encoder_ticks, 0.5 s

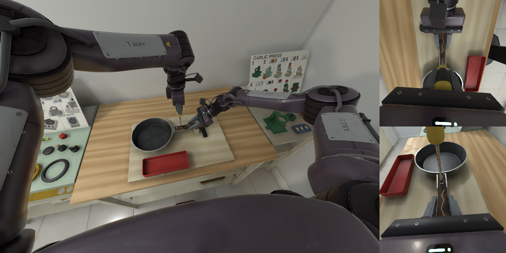R joints 83 45 -110 80 -30 38 -133, 546 -104 70, -2 77 -64, 100 2 0, 29. L joints 117 -8 -124 66 -65 40 -110, 546 -49 209, -1 -1 -100, -100 7 1, 29. Torso joints 731. Base. Camera 129 -17 633, 59 -11 -80, -19 -98 0
2987,2557,791,2956,1712,2485,532,29,3382,1957,632,2795,1311,2507,801,29,731,0,0,2048

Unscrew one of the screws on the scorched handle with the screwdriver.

2988,2556,791,2955,1711,2486,533,0,3336,1983,714,2780,1226,2424,1432,0,730,0,0,2048
